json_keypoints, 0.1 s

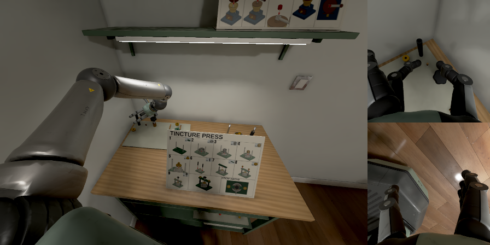R 67 -351 376, 9 -12 -99, -43 -90 7, 126, tips 0 -75 145, 23 74 147, 0 74 147, -23 74 147. L 680 512 1001, 27 71 -65, 93 -36 0, 31, tips 0 25 145, 23 -103 129, 0 -24 147, -23 -101 130. Base. Head 20 41. Camera 133 30 1499, 71 26 -65, 35 -94 0
{"right": {"points": [56.1, -335.6, 494.3, 98.0, -284.7, 370.2, 35.4, -416.3, 381.2], "thumb": [0.0, -75.3, 145.1], "index": [23.0, 73.7, 146.7], "middle": [0.0, 73.7, 146.7], "ring": [-23.0, 73.7, 146.7]}, "left": {"points": [647.4, 427.0, 1078.9, 704.1, 503.3, 1001.3, 656.3, 521.5, 1001.2], "thumb": [0.0, 25.3, 145.2], "index": [23.0, -102.7, 128.9], "middle": [0.0, -23.5, 146.6], "ring": [-23.0, -101.3, 130.4]}, "base": [0.0, 0.0, 0.000], "head": [0.356, 0.709]}

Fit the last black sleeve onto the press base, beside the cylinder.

{"right": {"points": [56.1, -335.5, 494.0, 98.0, -284.7, 369.9, 35.5, -416.3, 380.9], "index": [23.0, 73.6, 146.8], "middle": [0.0, 73.6, 146.8], "ring": [-23.0, 73.6, 146.8]}, "left": {"points": [653.0, 463.0, 1081.4, 704.6, 542.4, 1003.2, 655.3, 557.3, 1002.8], "thumb": [0.0, 25.1, 145.2], "index": [23.0, -102.0, 129.6], "middle": [0.0, -23.6, 146.5], "ring": [-23.0, -102.5, 129.1]}, "base": [0.1, -0.1, 0.000]}
